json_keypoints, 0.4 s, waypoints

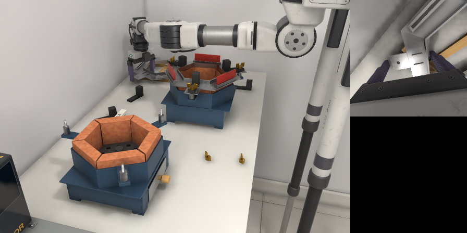R 833 -289 804, 1 0 -100, -50 -87 0, 106. Base. Camera 306 975 1369, 25 -83 -50, -96 -28 0
{"arm": {"points": [831.9, -288.4, 924.2, 864.0, -233.8, 804.3, 801.3, -343.3, 804.1]}, "base": [0.0, 0.0, 0.000]}

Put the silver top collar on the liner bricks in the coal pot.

{"arm": {"points": [832.2, -288.2, 924.0, 854.5, -251.1, 804.1, 811.6, -325.9, 803.9]}, "base": [-0.1, -0.1, 0.000]}
